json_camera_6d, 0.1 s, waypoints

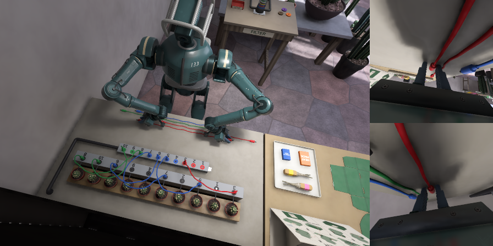R -285 -20 1263, -74 20 64, -21 84 -50, 22. L 279 105 1230, 65 50 57, 20 -84 50, 22. Base. Camera 1919, 6 -49 -87
{"right": {"position": [-0.285, -0.020, 1.263], "rotation": [0.640, 0.503, 0.581, -0.208, 0.841, -0.499], "gripper": 0.022}, "left": {"position": [0.279, 0.105, 1.230], "rotation": [-0.733, 0.207, 0.647, 0.205, -0.841, 0.501], "gripper": 0.022}, "base": [0.000, 0.000, 0.000]}

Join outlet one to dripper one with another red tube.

{"right": {"position": [-0.285, -0.019, 1.264], "rotation": [0.644, 0.501, 0.578, -0.200, 0.840, -0.505], "gripper": 0.022}, "left": {"position": [0.278, 0.106, 1.231], "rotation": [-0.735, 0.210, 0.645, 0.211, -0.833, 0.511], "gripper": 0.022}, "base": [0.000, 0.000, 0.000]}
